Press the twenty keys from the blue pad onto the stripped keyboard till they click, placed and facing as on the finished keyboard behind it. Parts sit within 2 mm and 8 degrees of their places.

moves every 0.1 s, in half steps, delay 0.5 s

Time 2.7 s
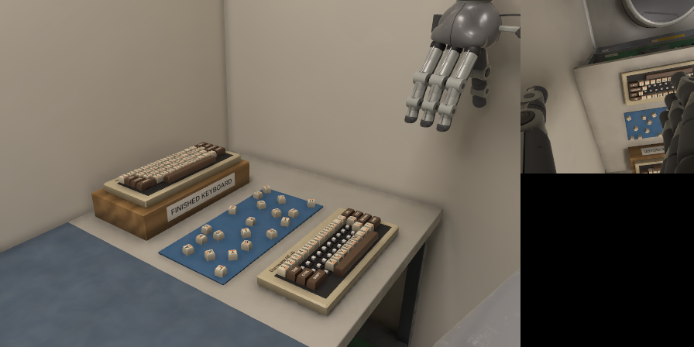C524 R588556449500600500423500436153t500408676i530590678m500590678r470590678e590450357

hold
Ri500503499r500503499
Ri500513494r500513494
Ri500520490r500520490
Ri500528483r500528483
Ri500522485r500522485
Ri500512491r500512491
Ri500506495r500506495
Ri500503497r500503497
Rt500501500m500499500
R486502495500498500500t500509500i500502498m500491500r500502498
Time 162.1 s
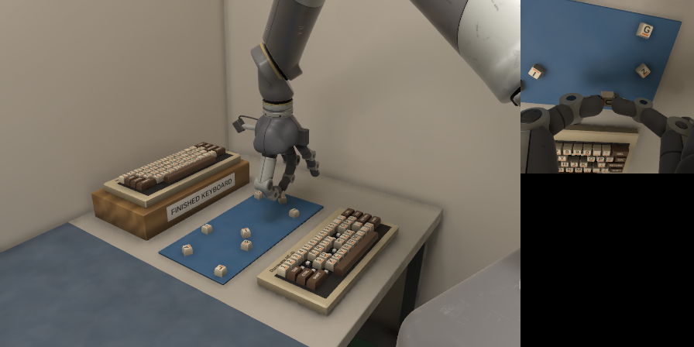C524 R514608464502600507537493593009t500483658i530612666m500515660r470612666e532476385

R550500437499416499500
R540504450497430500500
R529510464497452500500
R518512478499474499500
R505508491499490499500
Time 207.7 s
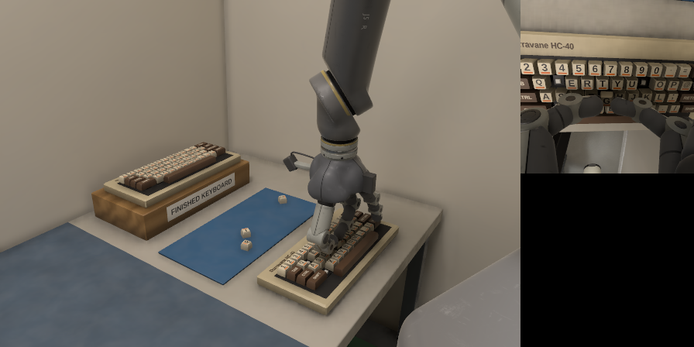C524 R534613426505600507560492580009t500482658i530612666m500514660r470611667e537460370

Rm500499500
Rt500499500m500501500
R501496501497500500500
R501492501
R501492501499500501500i500504497m500501500r500504497
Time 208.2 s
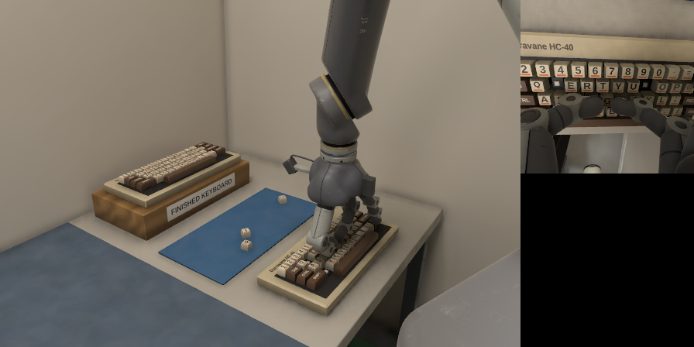C524 R534614426504600507560492580009t500483657i530612666m500515660r470611667e537461370

Ri500508494r500508495
Rt500500501i500509494r500508494
Ri500507495r500507495
Rt500504501i500506495m500496500r500507495
Rt500505500m500495500
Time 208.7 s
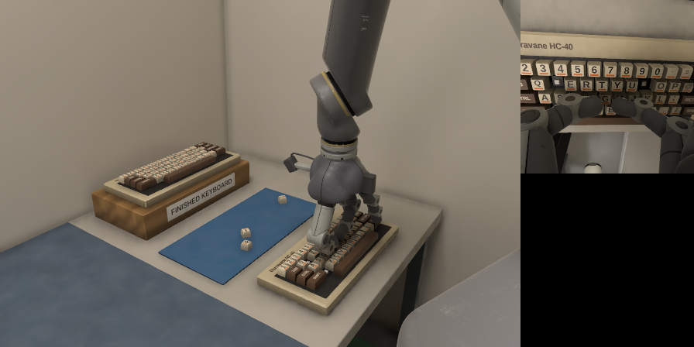C524 R534613426504600505560493580010t500482657i530612666m500515660r470611666e538461370

Rt500505500m500495500
Rt500504500i500501499m500495500
Rt500504500m500495500
Rt500504500
R500502500t500500499i500499501m500498499r500499501
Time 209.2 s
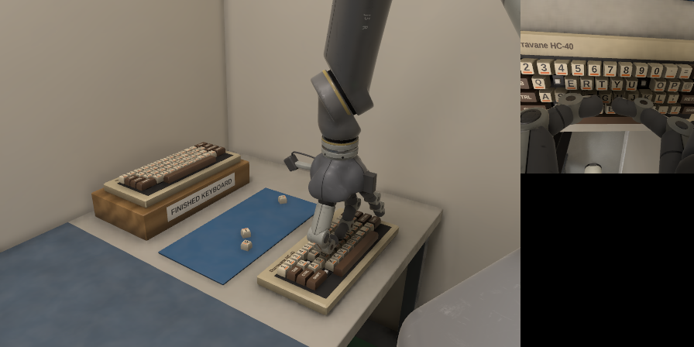C524 R534613426504600505560494580008t500484658i530623658m500514660r470623658e539460370

R500510500t500500499i500498502r500497502
R500520500t500500499i500497503m500498498r500497503
R500528500i500497503m500498499r500497502
R500534500r500498502
R501534501
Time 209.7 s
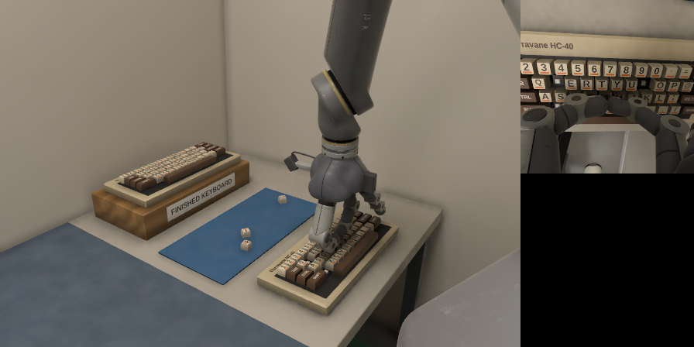C524 R534613426504600505560494580000t500489658i530625657m500509661r470625657e538460370

Ri500500499
Ri500501499
Ri500500499
R500526500i500499501
R500496500t500498504i500500501m500501503r500501499
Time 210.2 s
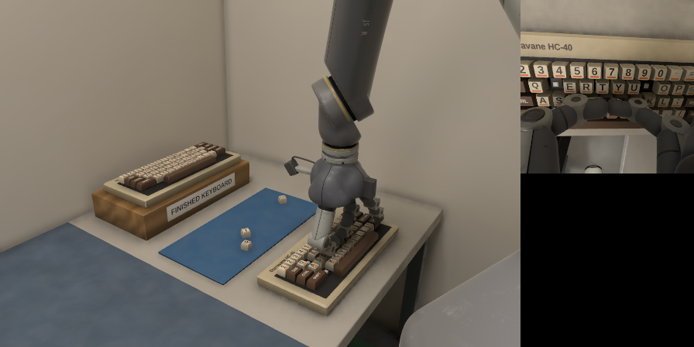C524 R534615426503600505560494580000t500489654i530622660m500509657r470621660e538462372

R496466502t500494504i500502498m500506503r500503498
R475460506501498499500t500492502i500503497m500509501r500504496
R447470512500496500500t500493501i500503497
R413488524500494500500i500503497r500502498
R389500532500492500500r500505496
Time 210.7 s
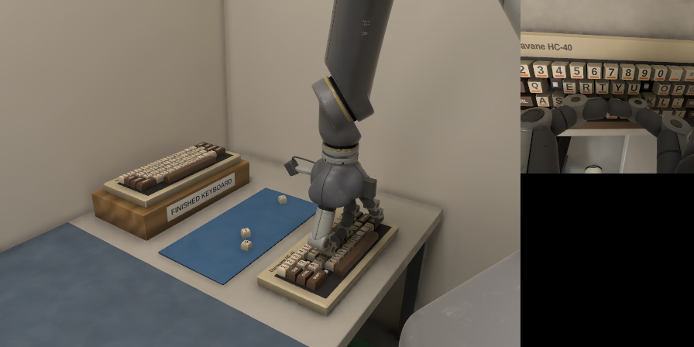C524 R534615426503600505560494580000t500489654i530621660m500508658r470621661e538462372

R378520532500490500500i500503497
R380538529500490500500i500503497r500503498
R404540525500492500500i500503497
R432530518501494501500i500506495
R466516509i500507494
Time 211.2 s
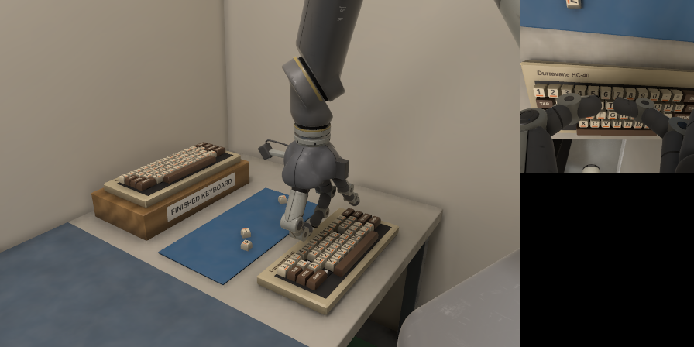C524 R520608430503600505557494582014t500481658i530620661m500517660r470621660e534461367

Ri500508493
R501500501i500503497
hold
hold
hold
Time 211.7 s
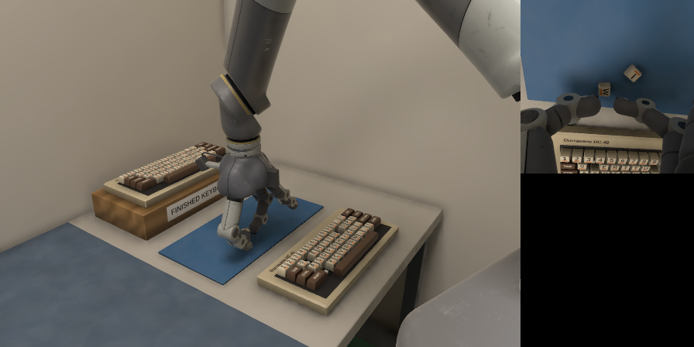C524 R494616437504600505551494586015t500480658i530620662m500518660r470624658e519474372

R500510500
R500520500
R500518500
R500510500
hold
hold
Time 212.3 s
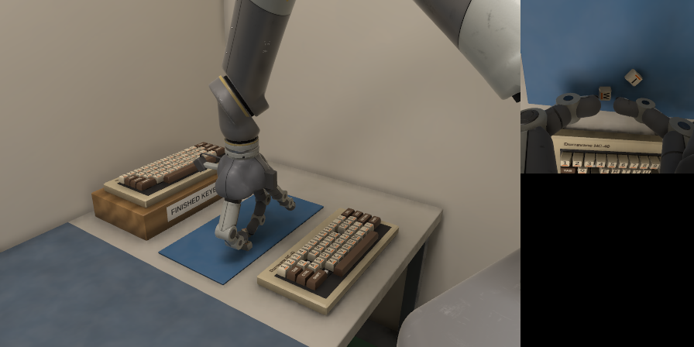C524 R494617437503600506551494586015t500480658i530624657m500518660r470624658e518474372

hold
Rt500505500m500495500
hold
Rt500505500m500495500
Rt500499500m500499500
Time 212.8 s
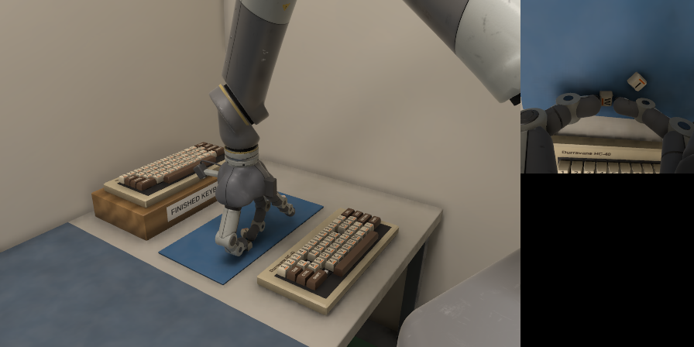C524 R494620437503600506551494586015t500480658i530624657m500518660r470624658e517476373

Rt500501499i500497502m500497498r500499500
Ri500494505r500497502
R500498500t500502499i500493506m500496498r500497503
R500496500r500499501
R500490500i500494505r500501499
R500486500i500495504
R500484500
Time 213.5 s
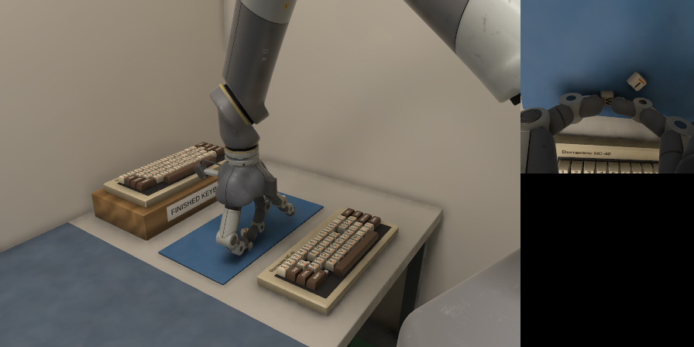C524 R494620437503600506551494586009t500483658i530624658m500515661r470623659e517476373

R500482500
R507472493499488499500
R519456483499470499500
R536454474500446500500
R553474462500422500500
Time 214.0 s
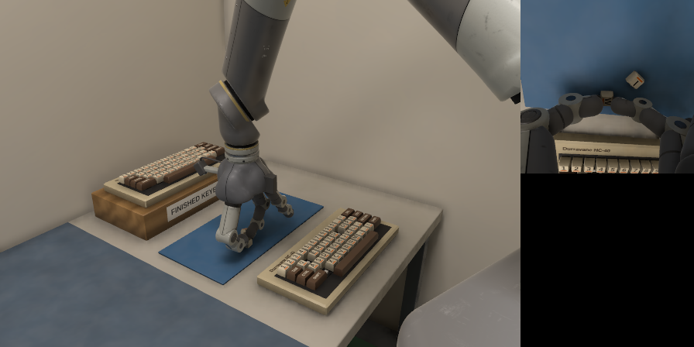C524 R494618437503600506551494586009t500483658i530615665m500514660r470616665e518475373

R560494455500410500500
R561500453500408500500
R561498453500406500500
R563498455500406500500
R554504461500416500500
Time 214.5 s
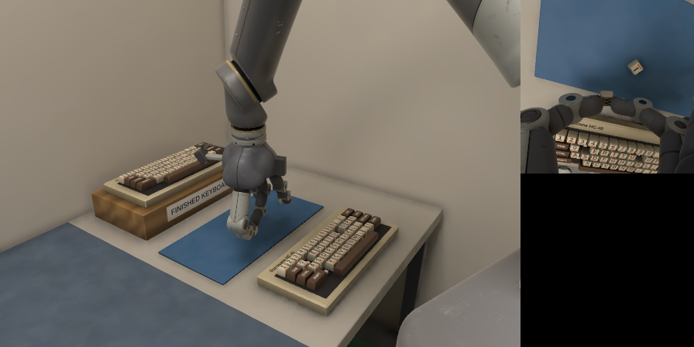C524 R498609433502600506530493595009t500483658i530613667m500514660r470614666e525467369

R543512469500436500500
R526512481499460499500
R510506493
hold
hold
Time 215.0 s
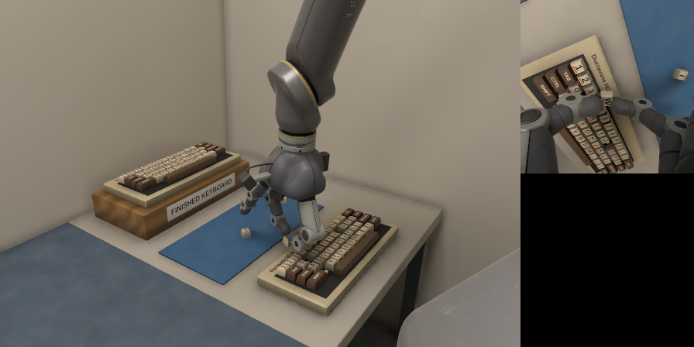C524 R515608421496600507444492583009t500483658i530613667m500514660r470614666e546457369

R500500500500500500500
R500500500
R499506501
R499518501
R499522501
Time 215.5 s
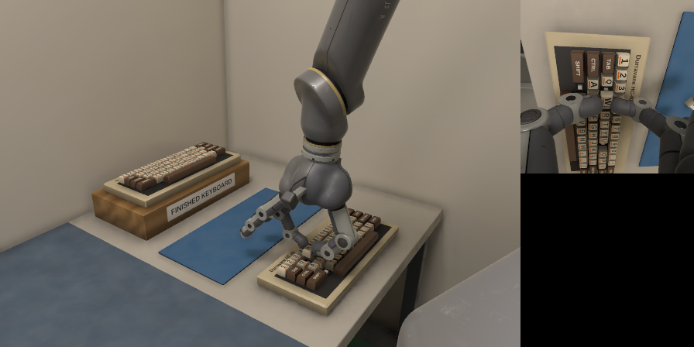C524 R521610416494600505420493560009t500483658i530613667m500514660r470614666e553456371

R500518500
R500508500
hold
hold
Rt500501499m500498499r500502499
Rt500500501m500499500r500501500
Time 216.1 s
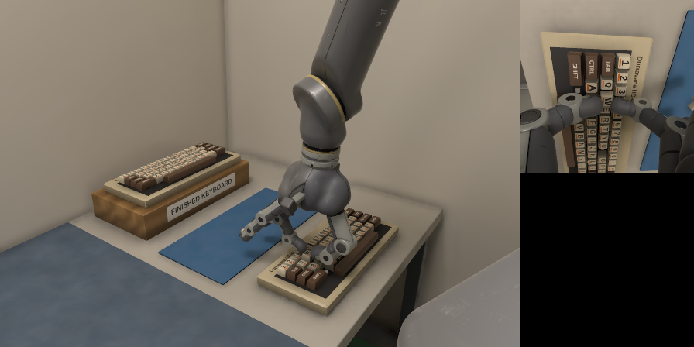C524 R520613416494600505420493560009t500483658i530613667m500514660r470614666e551458373

R500500500t500498500m500502500
R499494501499500499500
R499492501m500502500
Rt500499500i500505496r500505496
Rt500501500i500508494r500507494
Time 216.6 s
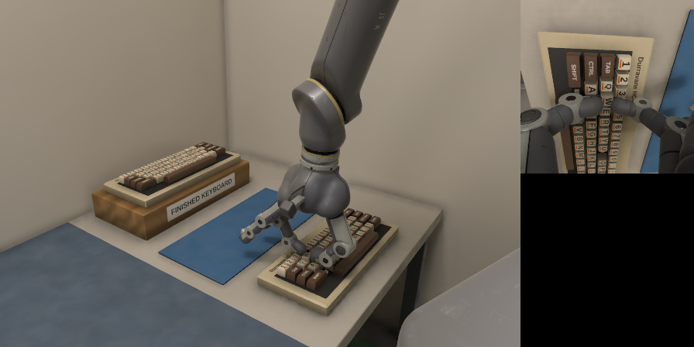C524 R520614416494600505420493560009t500483658i530613667m500515661r470615665e551458374

Rt500501500i500509493r500506495
Ri500507494r500508493
Rt500505500i500504496m500494499r500508493
hold
Ri500503497
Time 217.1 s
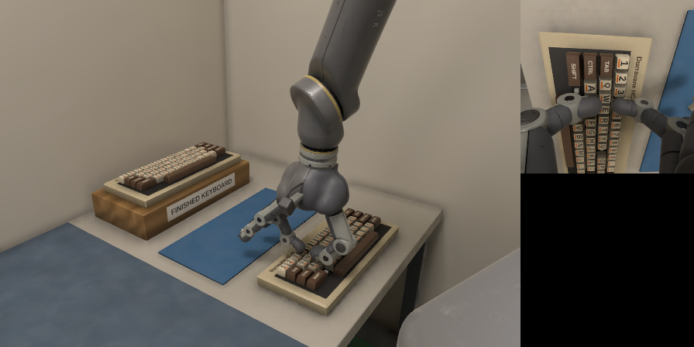C524 R520613416495600504420494560012t500481658i530614666m500516661r470614666e551458373

Rt500504500m500495500
Rt500504500m500495500
Rt500504500
R500506500t500500499m500499499
R500516500t500500499i500503497m500498499r500502498
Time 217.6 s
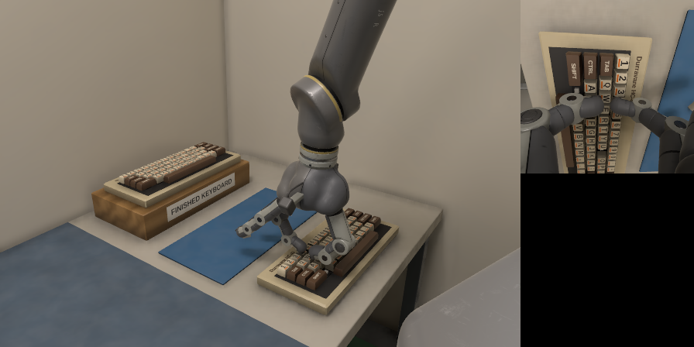C524 R520613417495600504420494560005t500485658i530621661m500512660r470621660e551458373

R500524500i500502498r500501499
R500532500
R500536500r500501499
Rt500500503i500503497
hold
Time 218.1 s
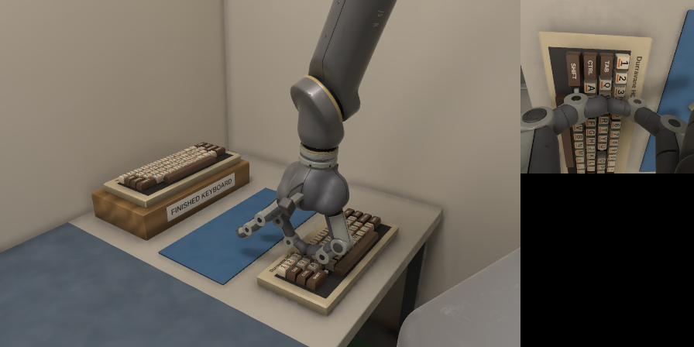C524 R520613417495600504420493560000t500488658i530621661m500508661r470622659e551458373

hold
R500496500t500499504i500503497m500499503r500504497
R497466503500502500500t500496504i500503497m500503503r500505496
R481460520500512500500t500493502i500503497m500508501
R463468542500522500500t500493501i500505496m500509500
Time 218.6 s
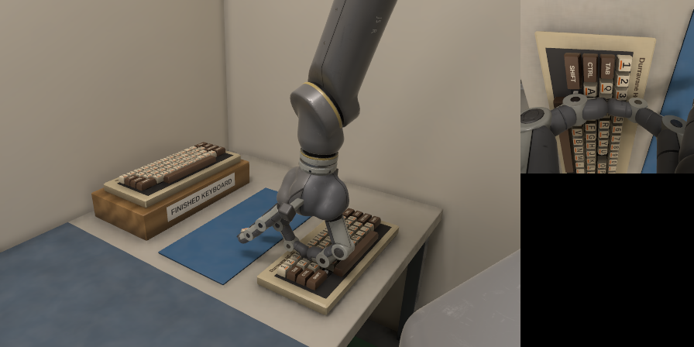C524 R520615416495600504420493560000t500489654i530618663m500509657r470620661e549459375

R441488568500534500500r500502498
R424502588500546500500t500497500
R416520594500550500500i500505496
R418536591501548501500i500505496
R434540575501540501500i500505496
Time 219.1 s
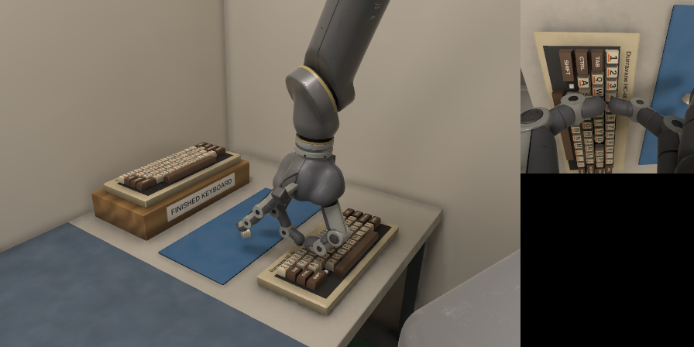C524 R518609420496600504424494565006t500484658i530615665m500513660r470623659e550457371

R454530553501528501500
R477516527503514503500
hold
hold
hold
